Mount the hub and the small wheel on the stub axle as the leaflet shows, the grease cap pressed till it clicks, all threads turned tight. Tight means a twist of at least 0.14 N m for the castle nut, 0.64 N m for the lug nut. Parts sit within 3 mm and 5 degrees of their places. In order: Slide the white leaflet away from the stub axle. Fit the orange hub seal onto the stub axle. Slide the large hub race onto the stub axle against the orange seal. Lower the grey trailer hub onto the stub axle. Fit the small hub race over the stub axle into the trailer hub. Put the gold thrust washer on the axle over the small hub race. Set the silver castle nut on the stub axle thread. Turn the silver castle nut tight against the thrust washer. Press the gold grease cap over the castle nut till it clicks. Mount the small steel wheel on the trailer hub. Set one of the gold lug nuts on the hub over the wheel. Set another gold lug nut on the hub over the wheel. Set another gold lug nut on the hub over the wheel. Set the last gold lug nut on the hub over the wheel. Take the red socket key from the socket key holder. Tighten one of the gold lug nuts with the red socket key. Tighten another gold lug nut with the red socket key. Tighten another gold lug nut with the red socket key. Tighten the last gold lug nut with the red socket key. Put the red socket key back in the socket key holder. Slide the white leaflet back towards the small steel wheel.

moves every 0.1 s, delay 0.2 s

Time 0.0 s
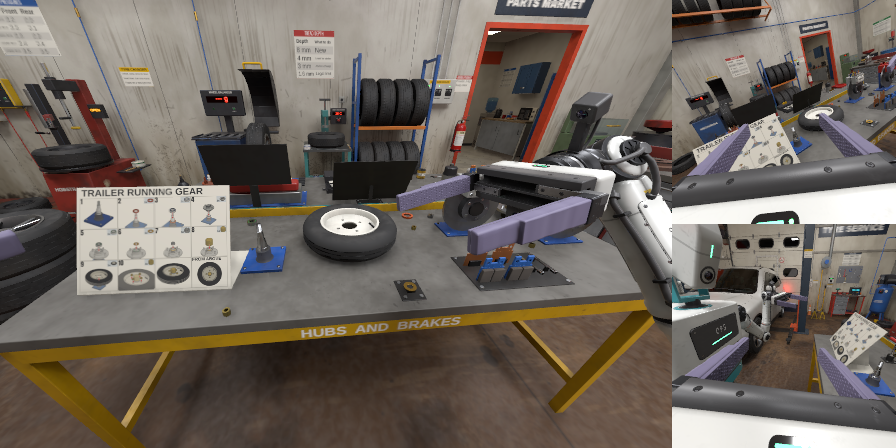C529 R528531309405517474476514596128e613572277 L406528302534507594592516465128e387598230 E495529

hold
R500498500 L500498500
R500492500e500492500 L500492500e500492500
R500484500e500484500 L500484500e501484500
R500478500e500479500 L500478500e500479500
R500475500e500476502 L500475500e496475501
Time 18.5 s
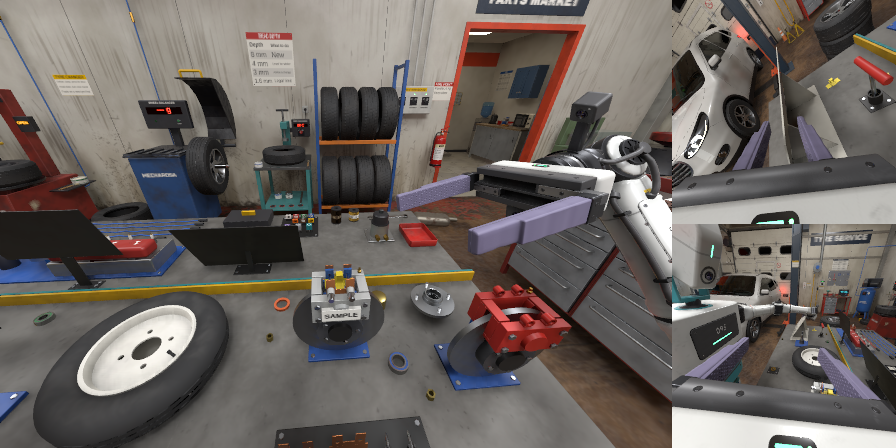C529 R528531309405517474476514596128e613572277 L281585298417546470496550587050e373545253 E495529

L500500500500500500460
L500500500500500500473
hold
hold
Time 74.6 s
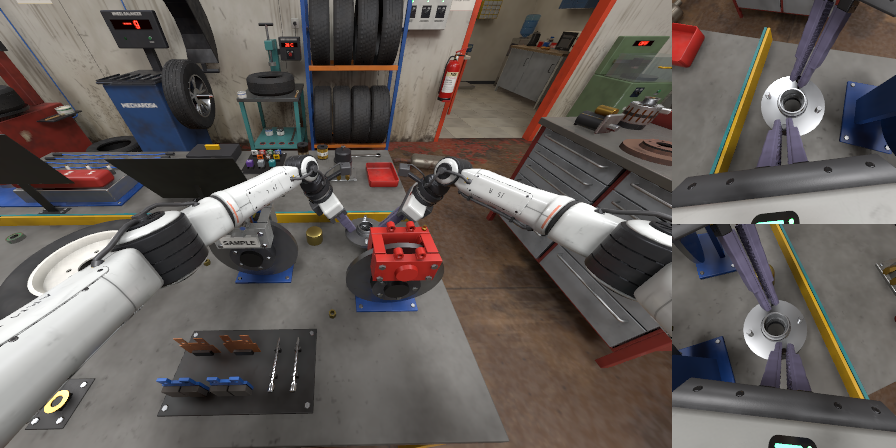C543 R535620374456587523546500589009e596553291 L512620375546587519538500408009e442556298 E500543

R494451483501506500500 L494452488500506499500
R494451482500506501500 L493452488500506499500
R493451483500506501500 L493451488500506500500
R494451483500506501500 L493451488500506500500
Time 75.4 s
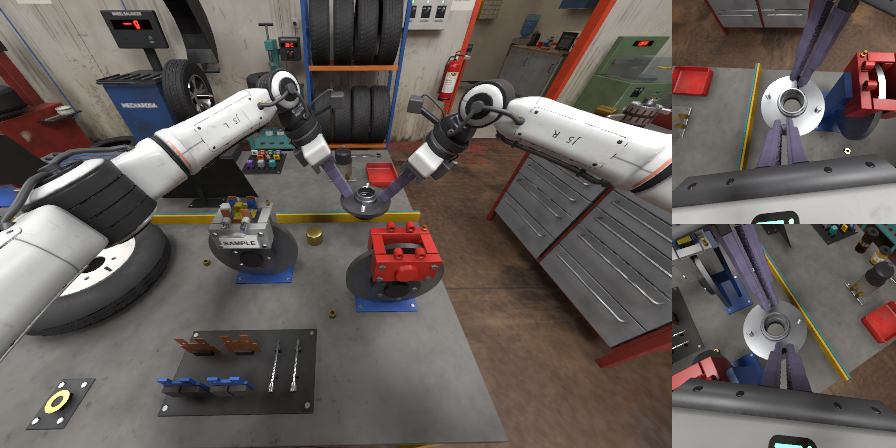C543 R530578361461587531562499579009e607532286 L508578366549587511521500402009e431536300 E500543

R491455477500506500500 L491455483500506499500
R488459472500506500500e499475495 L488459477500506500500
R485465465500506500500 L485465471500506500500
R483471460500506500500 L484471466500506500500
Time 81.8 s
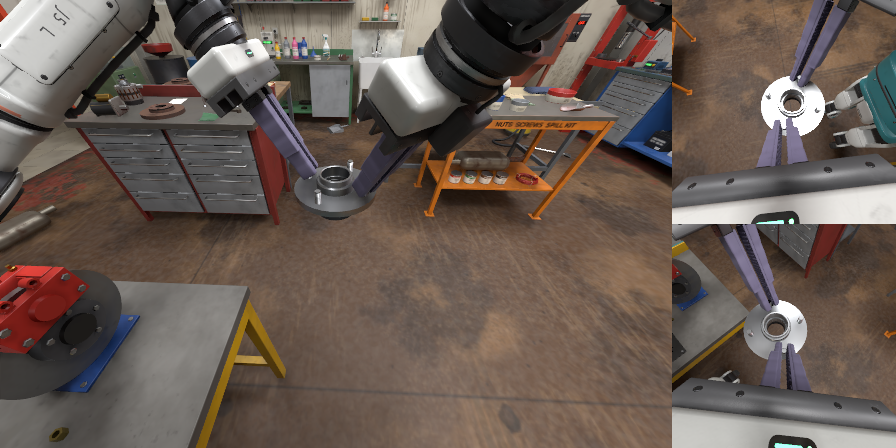C543 R511546318470587540580500559009e602509285 L491547329550587496493499400009e407529295 E500543

B451500500
B447500500
B444500500
B442500500
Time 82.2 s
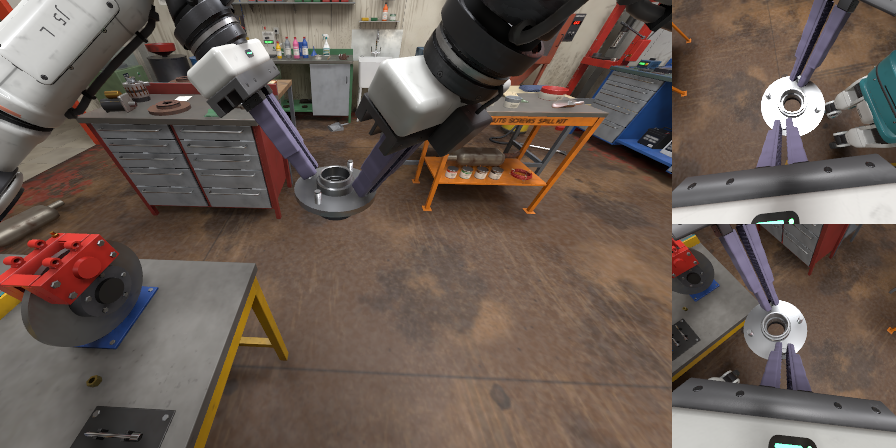C543 R511546318470587540580501559009e603509283 L491547329550587496493499400009e407529292 E500543

B439500499
B437500499
B435500500
B433500500
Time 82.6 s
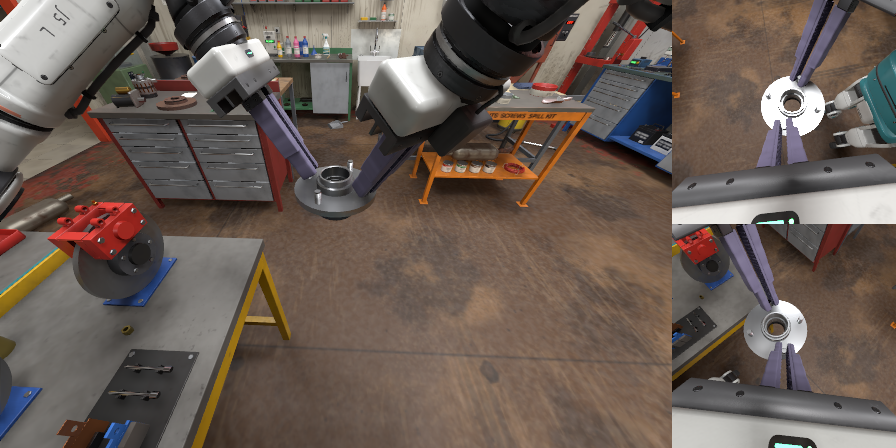C543 R511546318470587540580500559009e603509283 L491547329550587496493499400009e407529292 E500543

B431500500
B429500500
B428500500
B428500499
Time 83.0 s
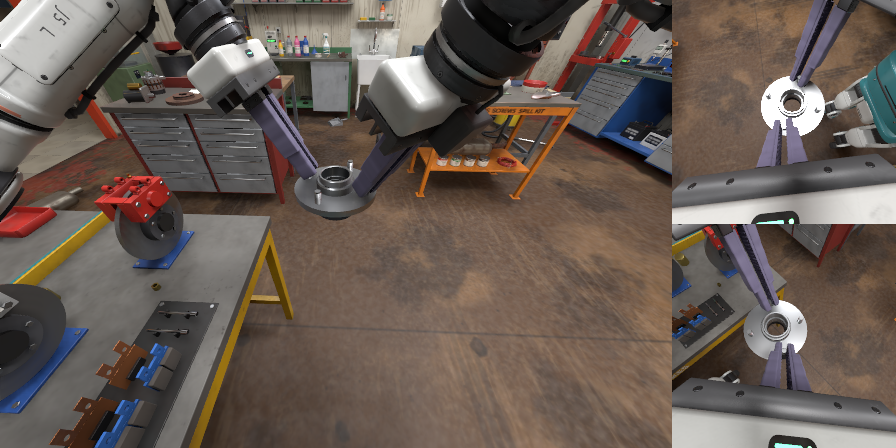C543 R511546318470587540580500559009e603509283 L491547329550587496493499400009e407529293 E500543

B427500499
B426500500
B426500500
B426500500
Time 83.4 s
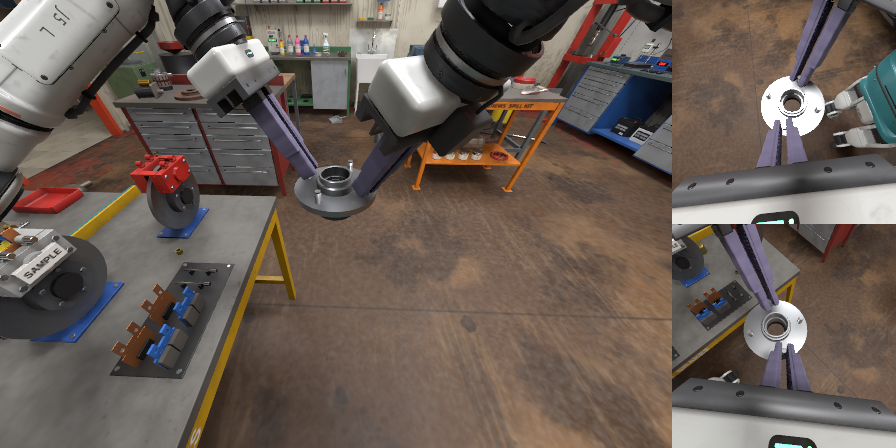C543 R511546318470587540580500559009e602509283 L491547329550587496493499400009e407529292 E500543

B427500500
B427500500
B428500499
B429500499
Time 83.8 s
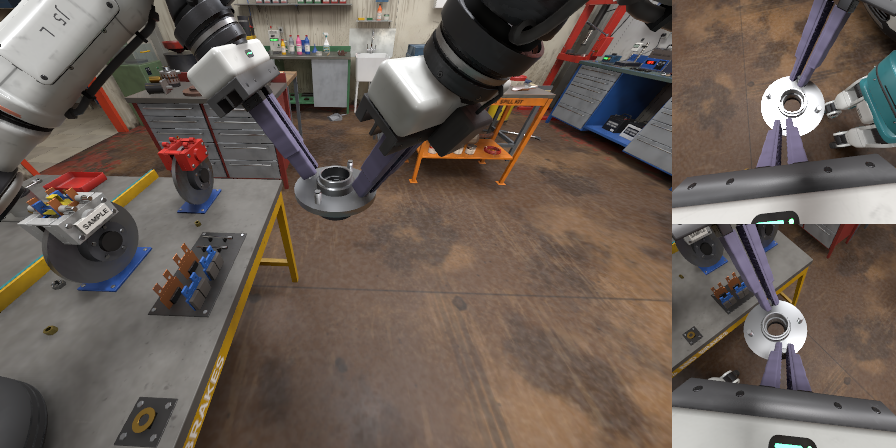C543 R511546318470587540580500559009e603509283 L491547329550587496493499400009e407529293 E500543

B430500500
B432500500
B433500500
B435500500
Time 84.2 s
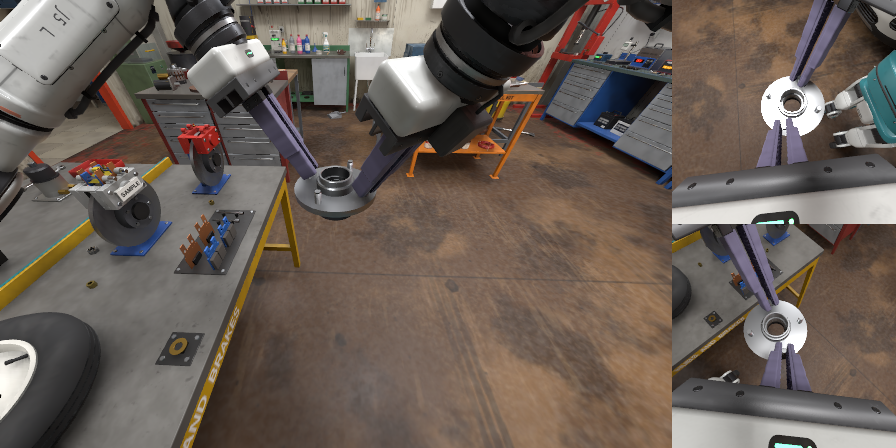C543 R511546318470587540580500559009e603509287 L491546329550587496493499400009e407529296 E500543

B438500500
B440500499
B443500499
B446500500
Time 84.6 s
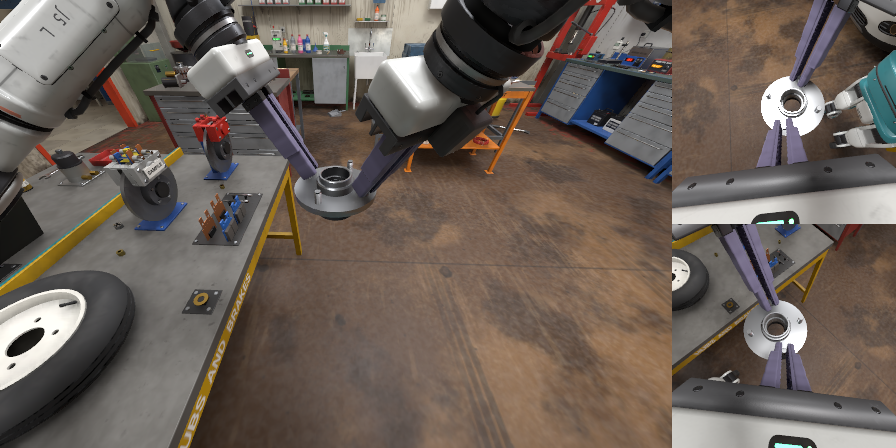C543 R511546318470587540580500559009e603509283 L491546329550587496493499400009e407529293 E500543

B449500500
B451500500
B455500500
B459500500
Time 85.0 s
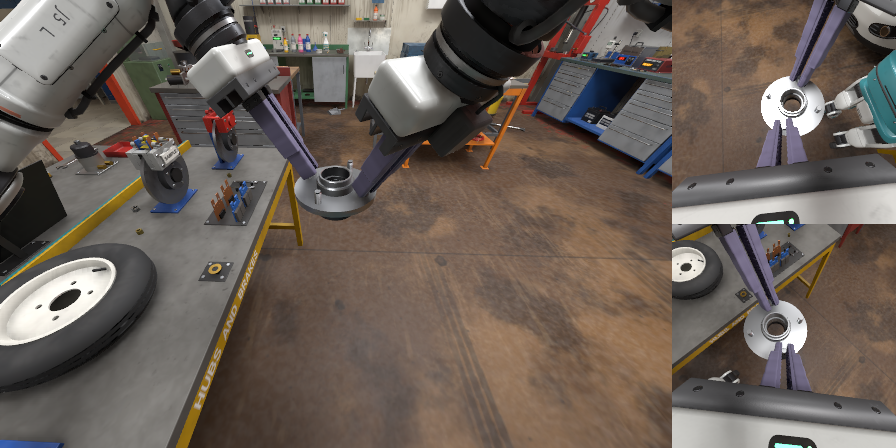C543 R511546318470587540580500559009e603509286 L491546329550587496493499400009e407529295 E500543

B462500500
B466500500
B470500500
B474500499
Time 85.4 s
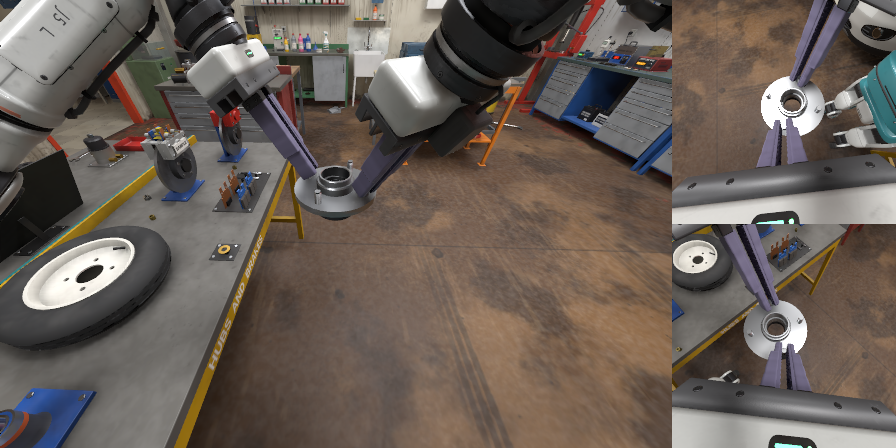C543 R511546318470587540580500559009e603509285 L491546329550587496493499400009e407529295 E500543

B478500499
B482500500
B486500500
B491500500
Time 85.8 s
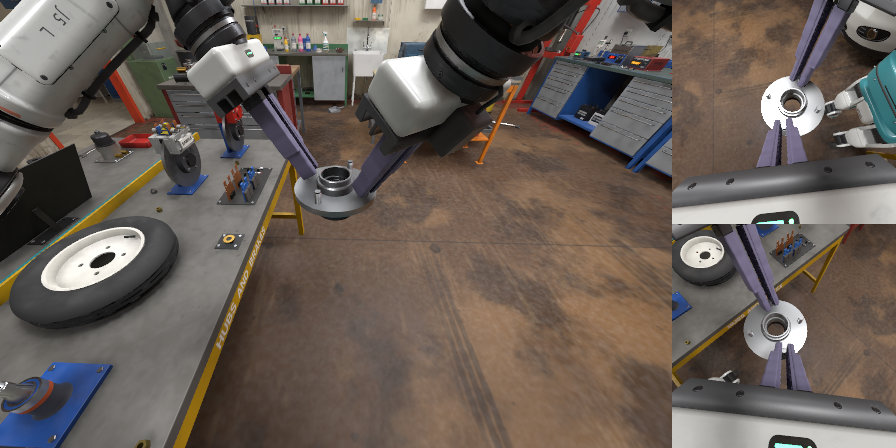C543 R511546318470587540580500559009e602509283 L491546329550587496493500400009e407529293 E500543

B495500500
B499500502
B501500508
B503500518
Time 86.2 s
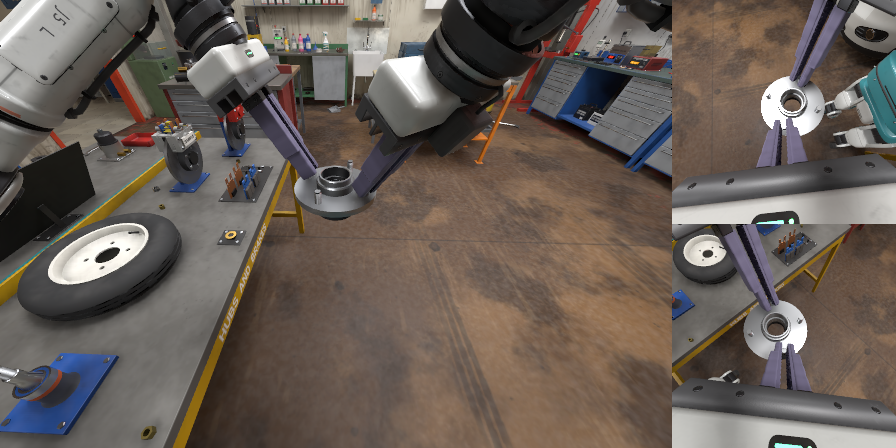C543 R511546318470587540580500559009e603509283 L491546329550587496493499400009e407529293 E500543

B504500529
B506500538
R499498499 B507501546
L498497499 B508501554
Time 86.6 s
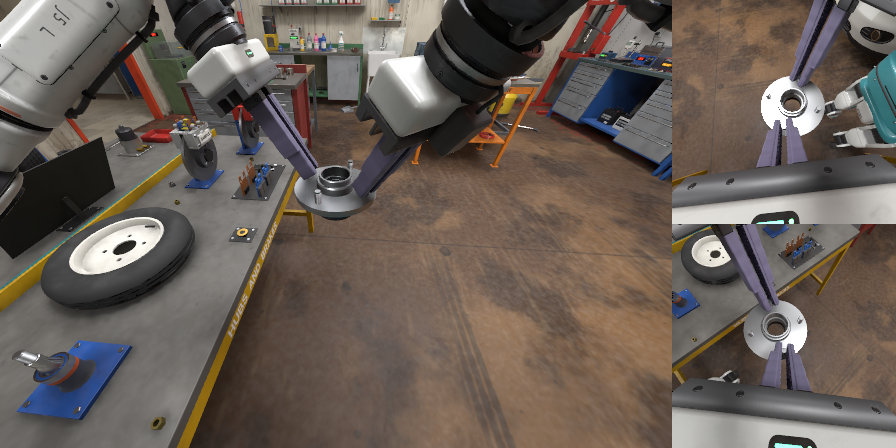C543 R511546318470587540580500559009e603509281 L491546329550587496494499400009e408529294 E500543

L497497499 B509501561
L498497499 B510500567
B510500572
R501498499 B511501575
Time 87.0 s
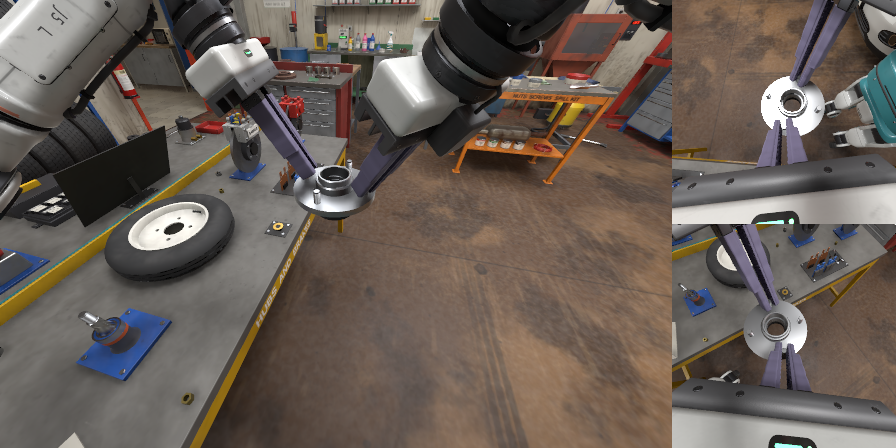C543 R510546318470587540580500559009e604509280 L490546329550587496494499400009e409529294 E500543

B511501577
B512501578
B512501578
B511501576
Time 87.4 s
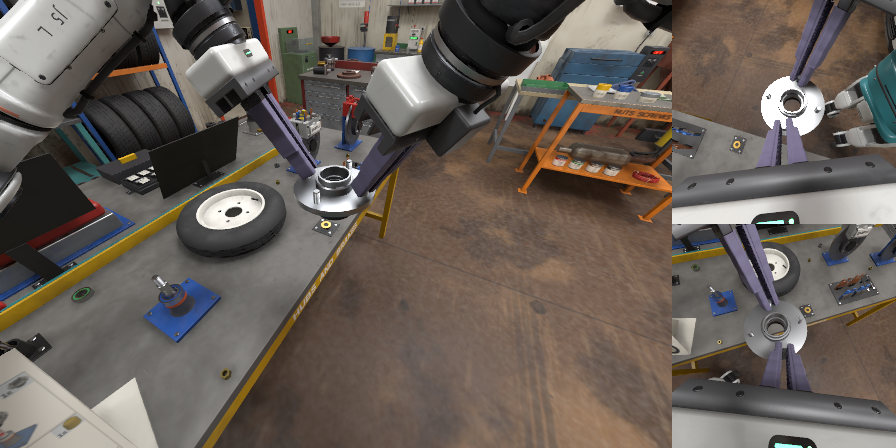C543 R510546318470587540580500559009e604509279 L490546329550587496494499400009e410529295 E500543

B510501573
B510501569
B510500564
B509500557
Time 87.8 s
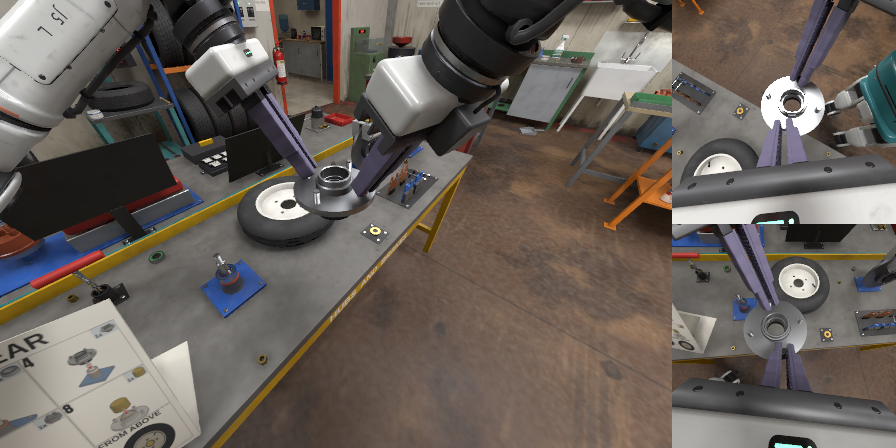C543 R510546318470587540581500559009e602509283 L490546329550587496494500400009e407529293 E500543

B507500550
B506500541
B505500532
B503501523
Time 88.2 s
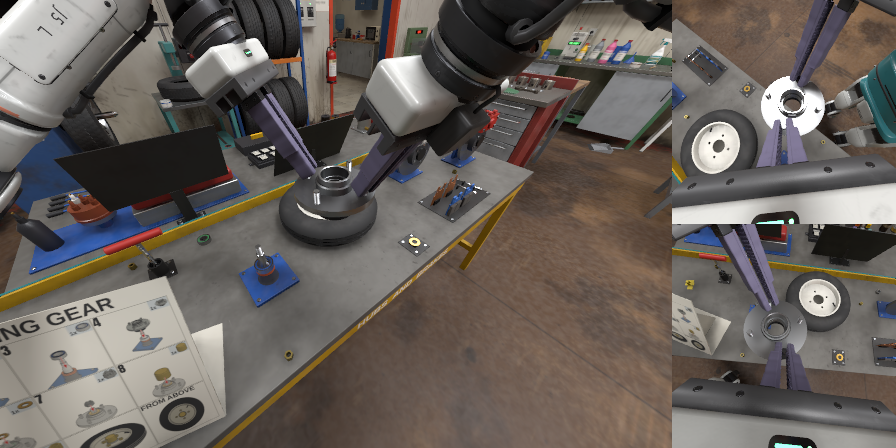C543 R510546318470587540581500559009e602509283 L490546329550587496494500400009e407529292 E500543

R502498499 L501498499 B502500513
R502497498
L501497499
hold
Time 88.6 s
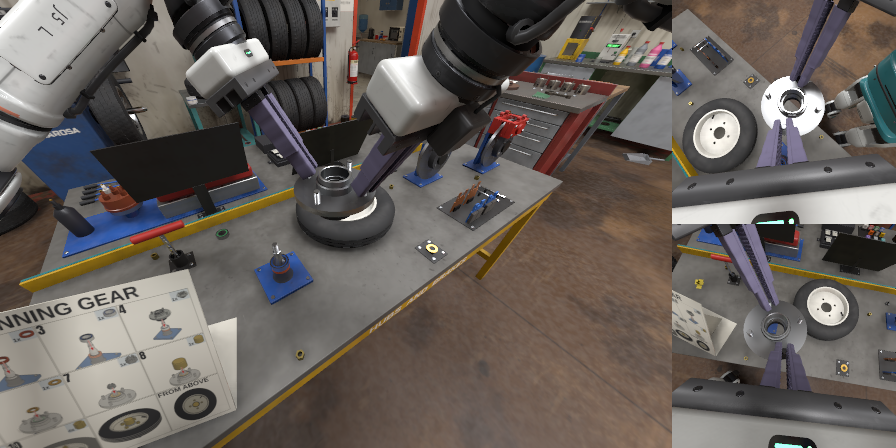C543 R511546318470587540581500559009e603509283 L491547329550586496494500400009e408529293 E500543

hold
hold
hold
hold
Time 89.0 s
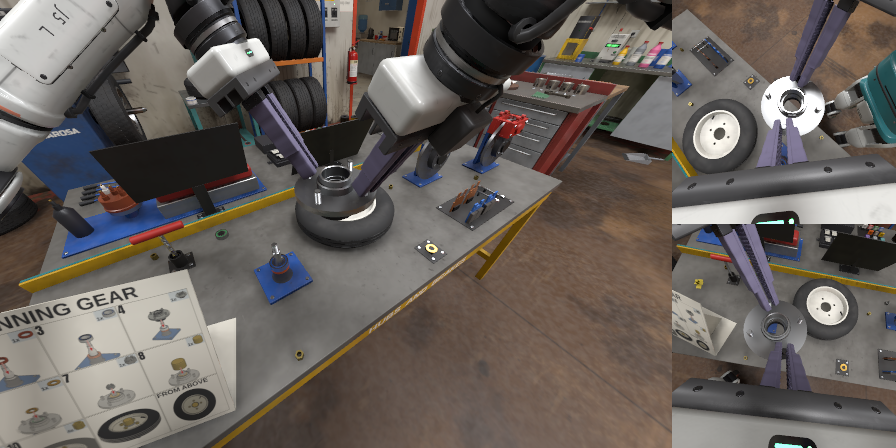C543 R511546318470587540581500559009e603509283 L491546329550587496494499400009e407529293 E500543

R497503500500501500500 L497503501500501500500
R493510501500503500500 L493510504500503500500
R487521503500506500500 L488521508500506500500
R481531505500508500500 L484531511500508500500
R478537506500509500500 L481537513500509500500
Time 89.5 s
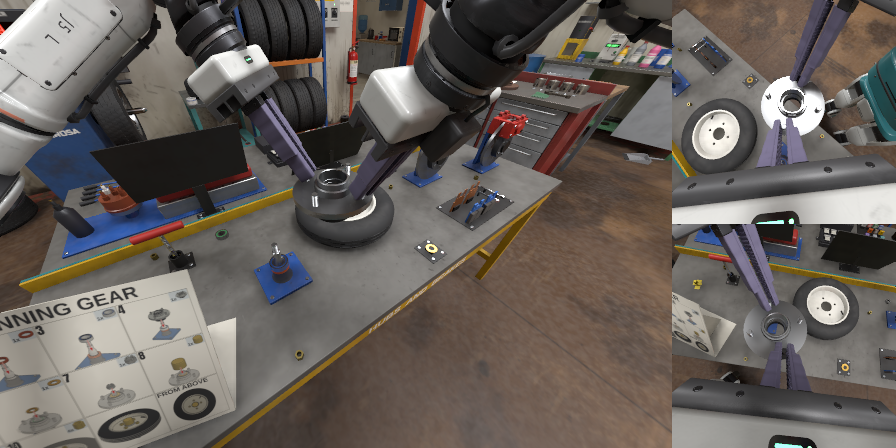C543 R509550319471587541583501556009e599510285 L489550331550587495490500401009e406532293 E500543

R476538507500510500500 L481538514500509500500
R476539506500510500500 L481538514500509501500
R475538507500510500500 L480538514500510501500
R470533509500511500500 L476533516501511500500
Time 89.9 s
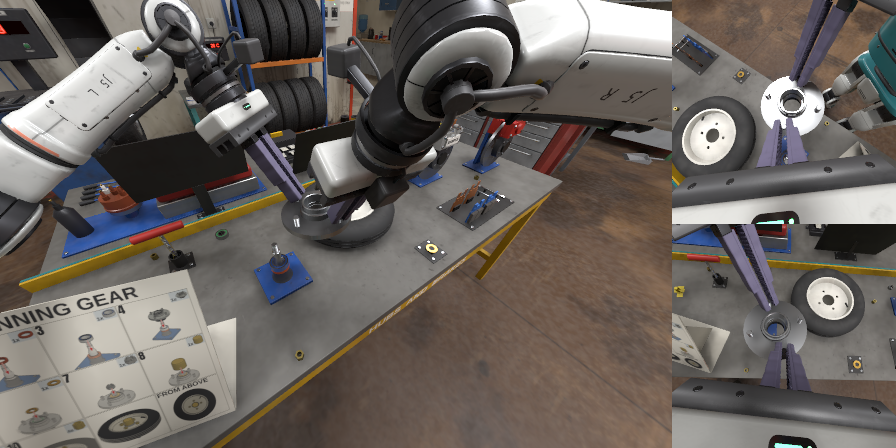C543 R499567323478587544590500544009e587514293 L481567337549586487476499403009e405540292 E500543

R465527512501511500500 L471527519501511500500
R459516514501511500500 L466516522501510500500
R457508516500511500500e446504504 L464508523500510501500
R461506515500509501500e452504500 L467506521501509501500
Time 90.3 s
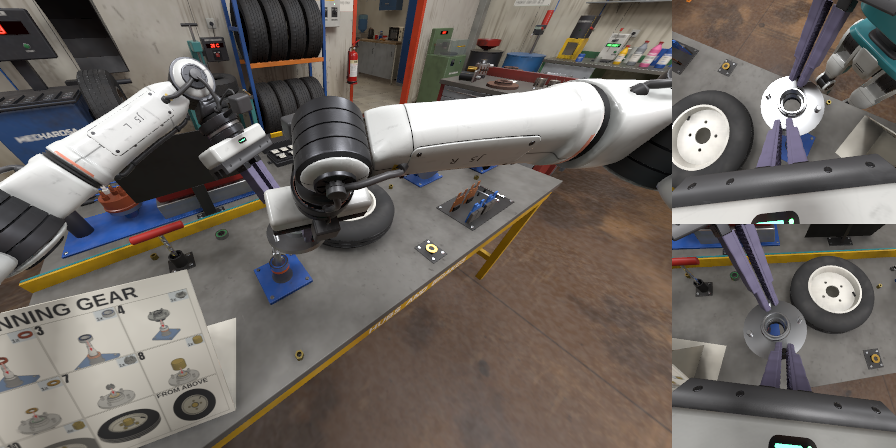C543 R487581327485587547595500530009e572518298 L471581344546586480461499408009e407544293 E500543

R469510511501507501500e462506498 L474509516501507500500
R482512506 L485511509
R494511501 L495511503
R499506499 L500506501
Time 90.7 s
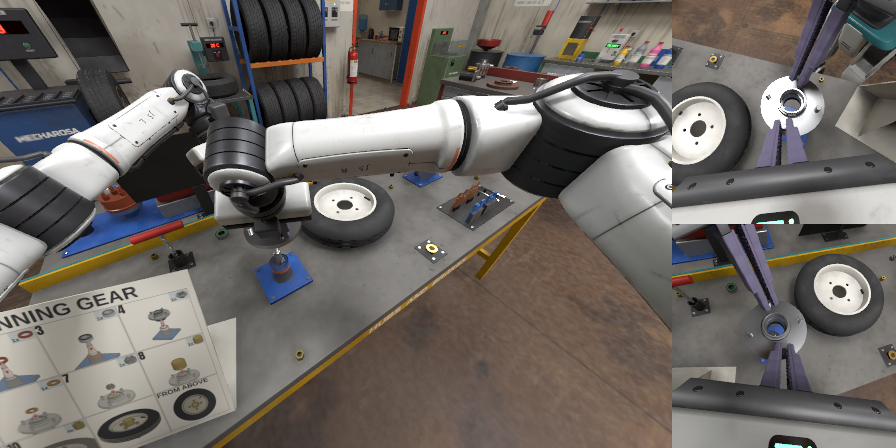C543 R470586334492587549599500516009e551521298 L457586352543586474449499414009e416540297 E500543

L500500500
hold
hold
hold
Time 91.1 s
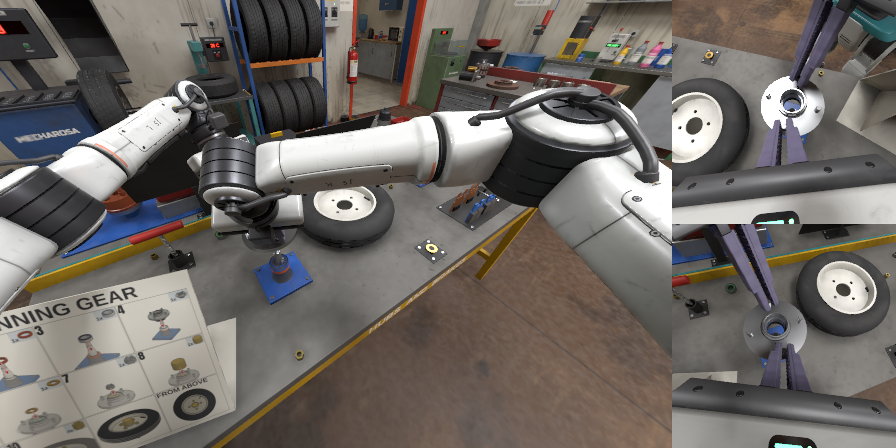C543 R469590335492587549599500515009e549523298 L456590353543586474448499414009e417541297 E500543

hold
R500502498 L501502500
R501508498 L501509500
R500518498 L500518500
R500524499 L500524500
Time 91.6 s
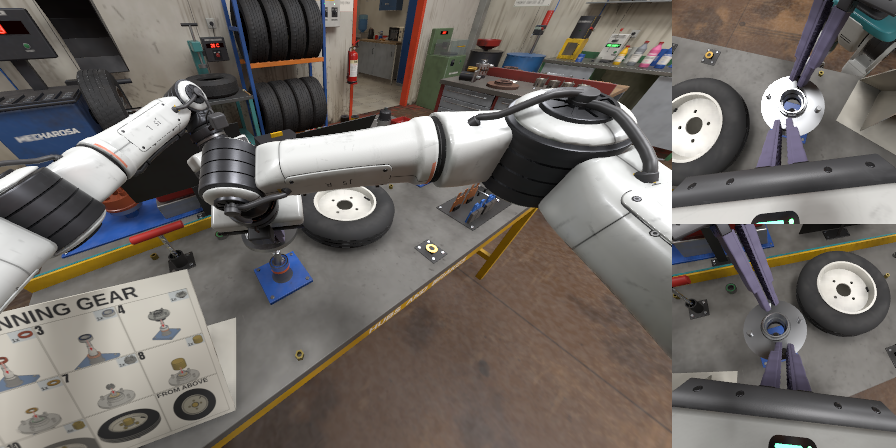C543 R469590335492587549599500515009e549523299 L456590353543586474448499414009e417541297 E500543

R500527498 L500527499500500500500
R501526499 L500526499
R501519499 L500519500
R501511499 L500512500
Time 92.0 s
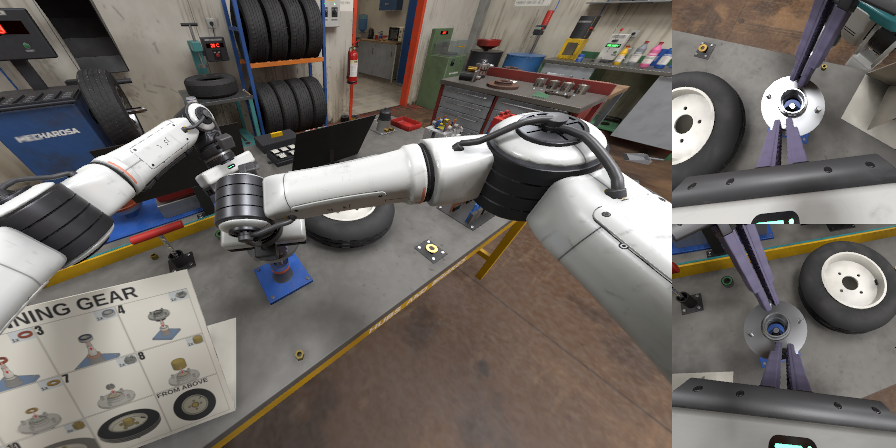C543 R469601334492587549599501515009e548529299 L456601353543586474448499414009e417546296 E500543

R500504499 L500504499
hold
hold
R501497499 L500497500
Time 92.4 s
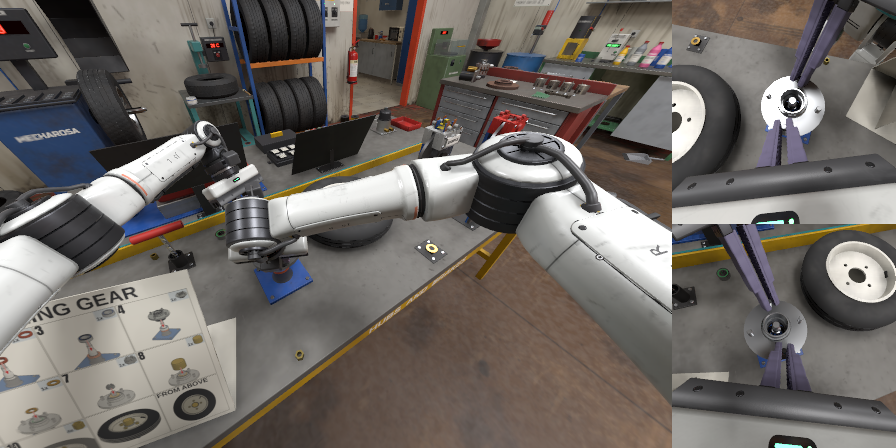C543 R469608334492587549599501516009e547532300 L456608353543587474448499414009e418549296 E500543

hold
hold
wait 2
R501497498 L500497499
hold
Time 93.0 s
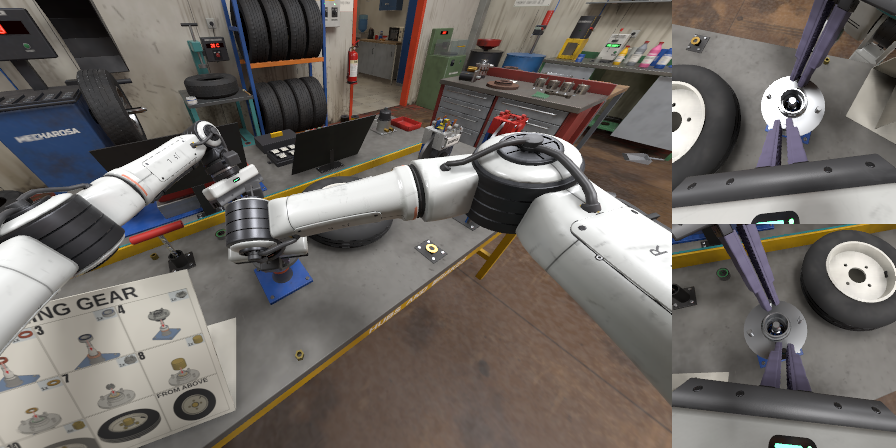C543 R469608334492587549599501516009e547532300 L456608353543586474448499414009e418549296 E500543

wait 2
R500499499 L499498500
R500501498 L499501500
R501503498 L500503499
R501503498 L500503499
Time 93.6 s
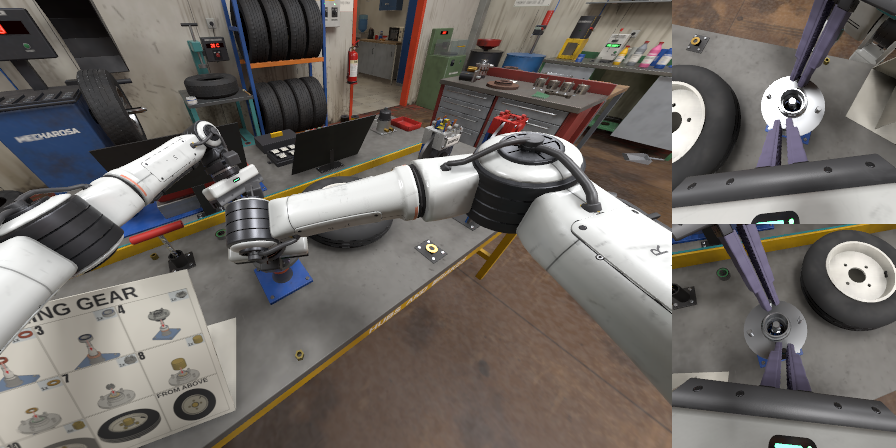C543 R469608334492587549599501516009e547532300 L456608353543587474448499414009e418549296 E500543

R500503499 L499503500
R500504498 L499504499
R501504499 L499504500
R501503498 L500503500
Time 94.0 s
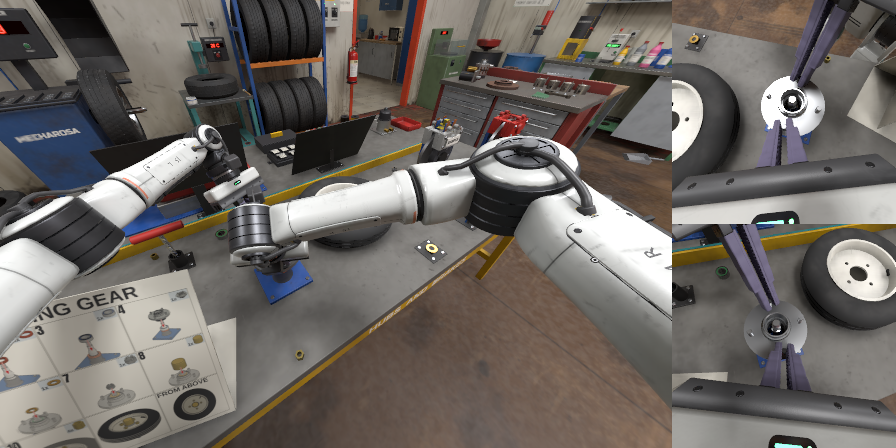C543 R469610334492587549599500516009e547534300 L456611353543586474448500414009e418550296 E500543

R501503498 L500503499
R500503498 L499503499
R500503498 L499504500
R501503498 L500504500
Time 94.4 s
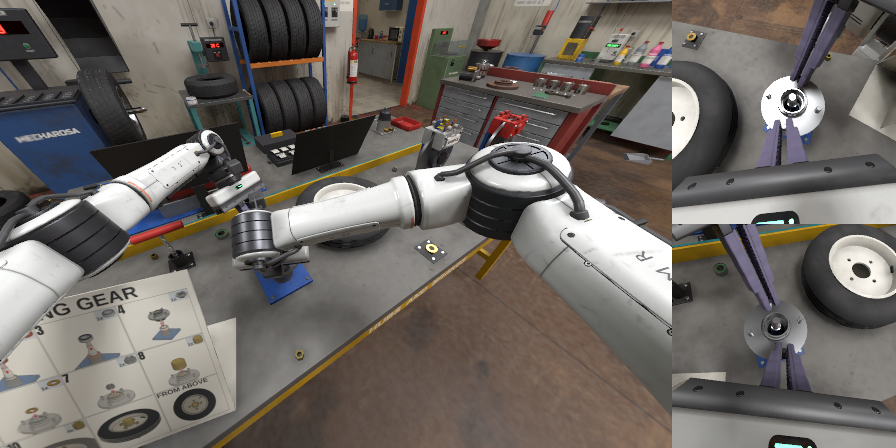C543 R469613334492587549599501516009e547535300 L456613353543586474448499414009e419552296 E500543

R501502498 L500502499
hold
hold
R500498500500500500500 L500498500500500500500
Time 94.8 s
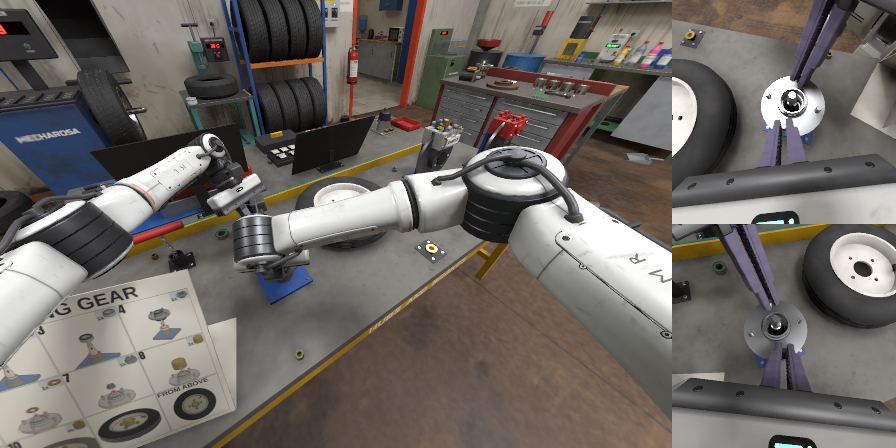C543 R469615335492586550599501516009e547536300 L456615354543587474448500414009e419552297 E500543

hold
hold
L500498500
R500498499
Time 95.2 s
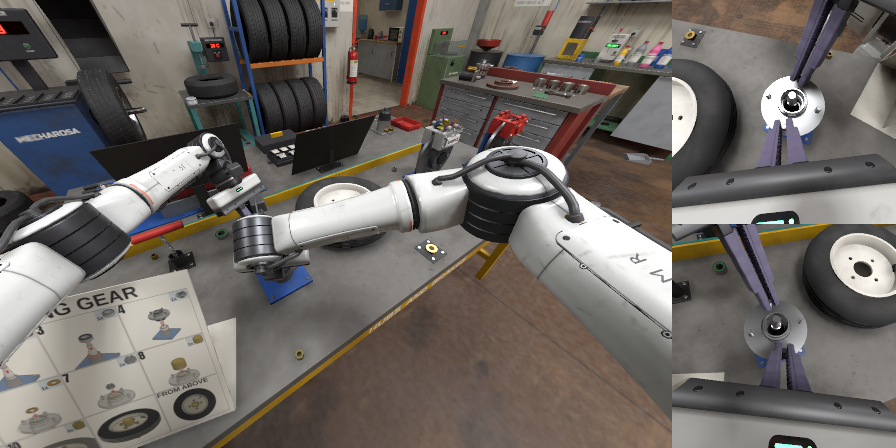C543 R469615334492586549599501516009e547536300 L456615353543586474448500414009e419552296 E500543

hold
hold
hold
R500498499500500500513 L500498500500500500513
R500500500 L500500500
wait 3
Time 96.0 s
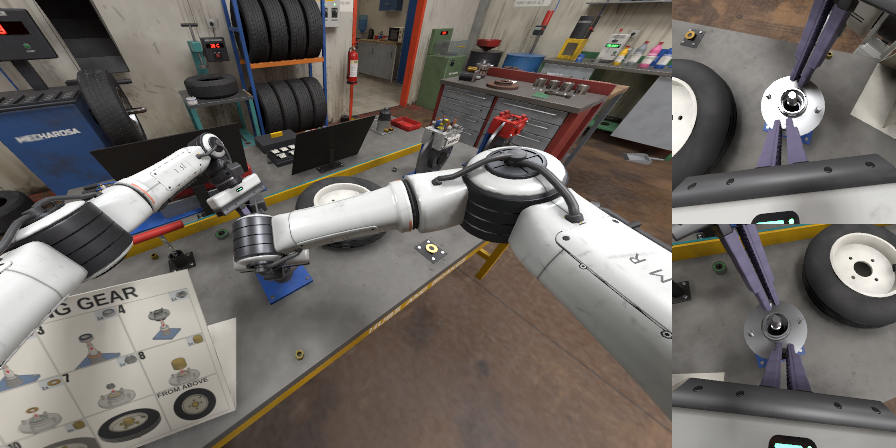C543 R469615335492587549599501516009e547536300 L456615354543586474448500414011e419552297 E500543

R500500499
L500500499
hold
hold
hold
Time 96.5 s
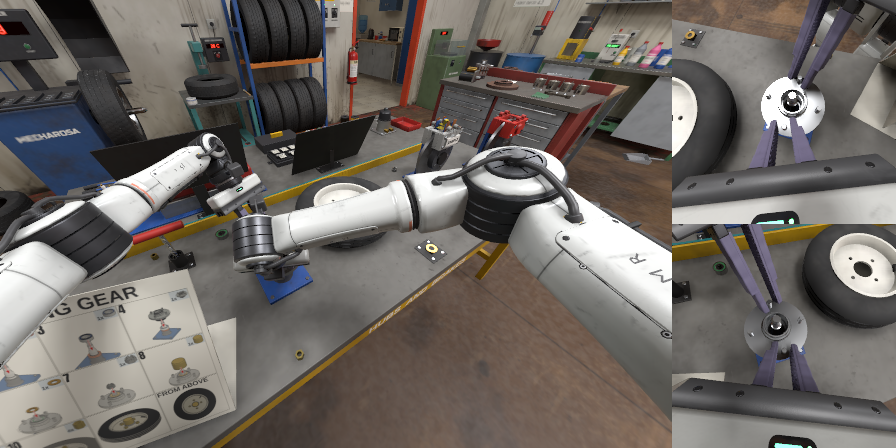C543 R469615334492586550599501516022e547536300 L456615353543587474448500414022e419552296 E500543

hold
hold
R500501501 L500501500
hold
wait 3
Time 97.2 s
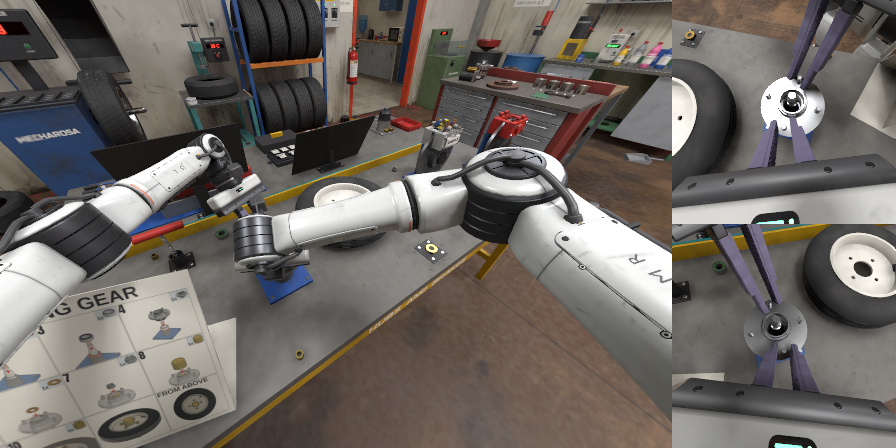C543 R469615335492586549599500516022e547536300 L456615353543586474448500414022e419552296 E500543

Le499496501
Le498490502
hold
Le499491502
Le499489502
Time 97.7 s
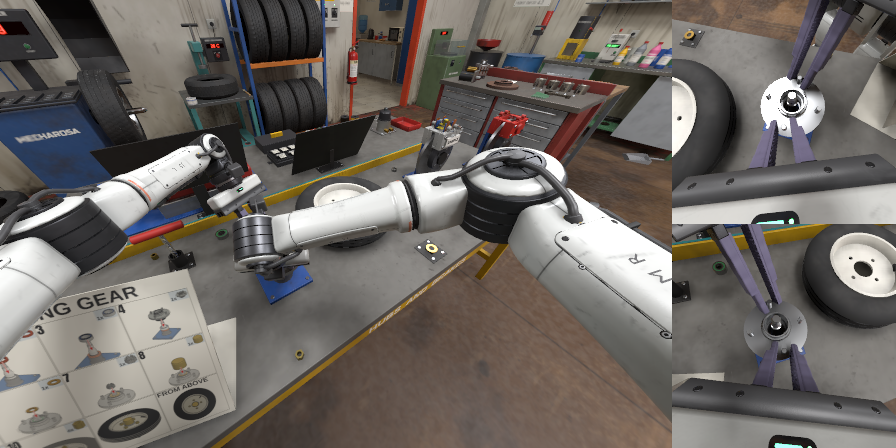C543 R469615335492586549599501516022e547536300 L456615353543587474448500414022e418550297 E500543

Le500488502
Le501489502
Le502489502
hold
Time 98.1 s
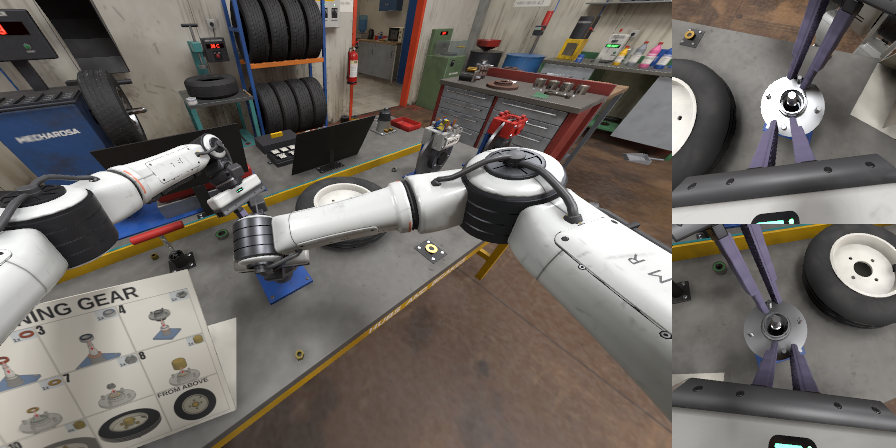C543 R469615335492586550599500516022e547537300 L456615353543586474448500414022e418545297 E500543

Le503490502
hold
hold
hold
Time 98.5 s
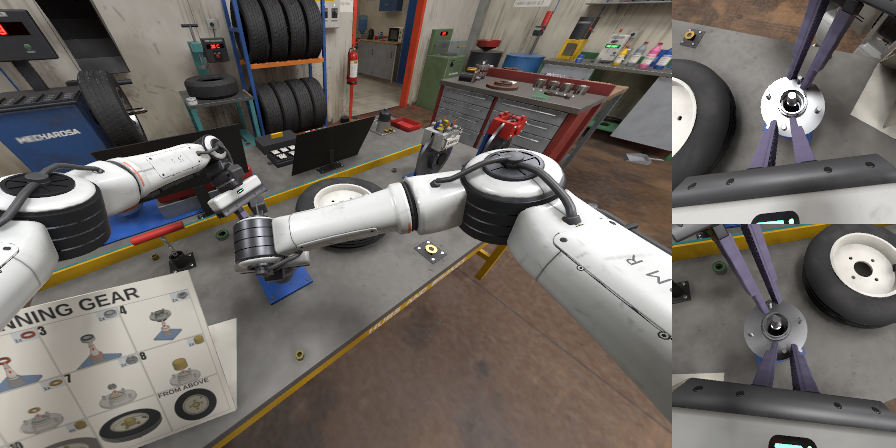C543 R469616335492586549599500516022e547537300 L456616353543587474448500414022e419542298 E500543

hold
Le513483504
Le516479504
hold
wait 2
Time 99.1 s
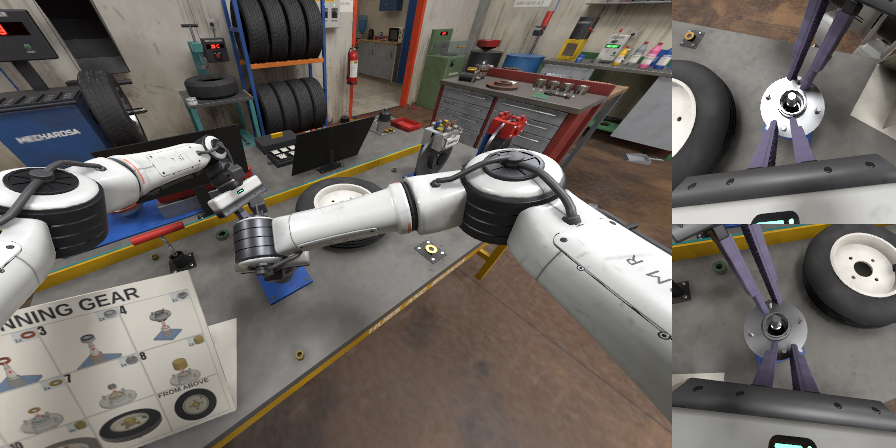C543 R469616335492587549599500516022e547537300 L457616353543586473448499415022e421540298 E500543

hold
hold
R500499499 L499499500
R501496496 L497496502
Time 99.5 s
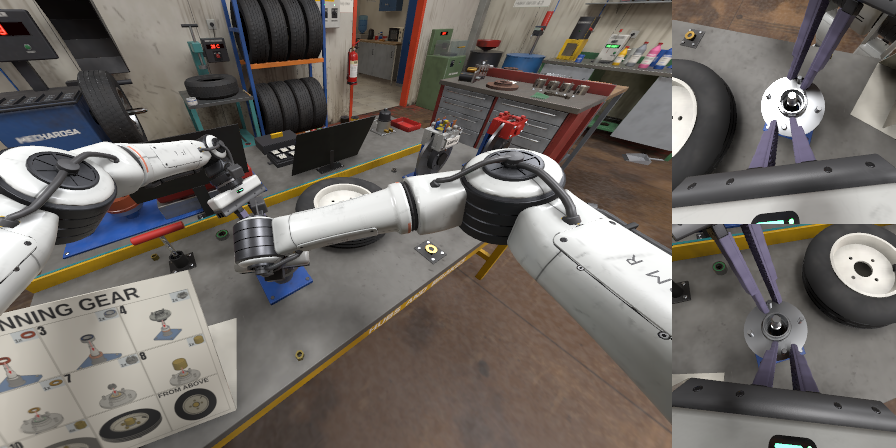C543 R469616335492586549599500516022e547537300 L456615353543586474448500414022e423536299 E500543

R503491492 L493491503500500500540
R509481489500501500500 L489485502500498500500e491495498
R518474488 L486480502500494500500e478489493
R533477493499501499500 L488486499500488500500e467484490
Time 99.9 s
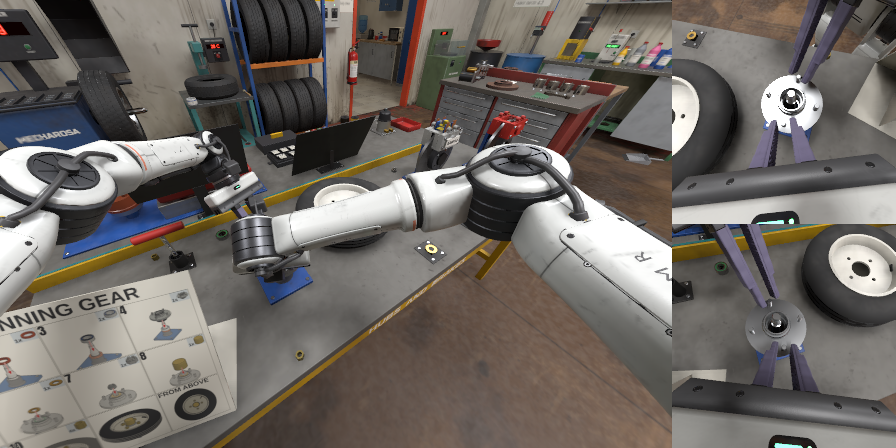C543 R470610331492586550599501515022e549534300 L453611354543586475450500414022e422535299 E500543

R547485499498502499500 L492495497500483500500e459485484
R553490503498502500500 L495500494500481499500e455492480
R554491504498502500500 L495501493500481499500e458495477
R553491504499503499500 L495502492500481499500e464495477
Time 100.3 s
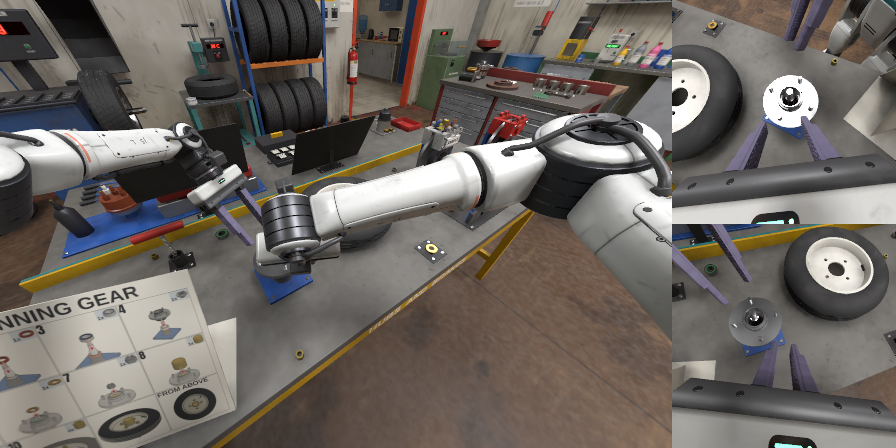C543 R486603330493587549599501513022e561528301 L449608354547586483467500405062e410530294 E500543

R553491504499503499500 L495503492500481499500e469494477
R554491504498502499500 L494504492500481499500
R554491504498502499500 L493504492500481500500e475496478
R553491504498502499500 L492504492500481500500e476499477
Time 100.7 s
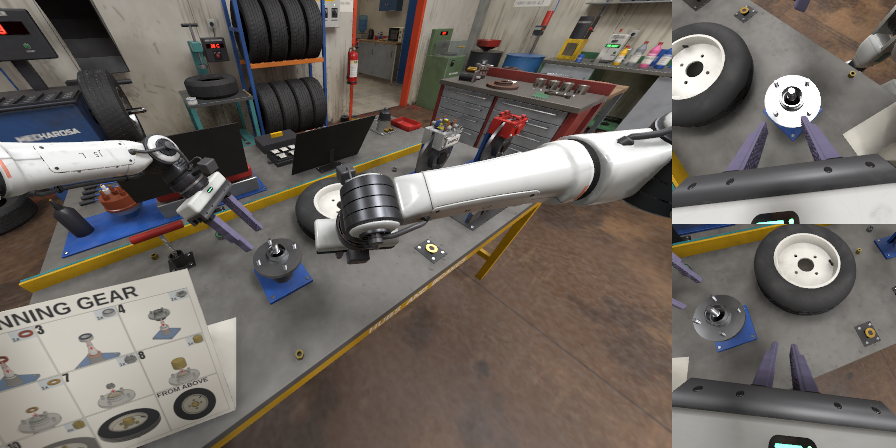C543 R512598332494588547600501510022e590524295 L447609350551586500500500400062e391526282 E500543

R553491504499502499500 L492503494500481499500e478503478
R553491503499503499500 L491504494499481499500e481504479
R553491504499503499500 L490505495500481499500e483504480
R553491504498502499500 L489505496500481499500e485504481
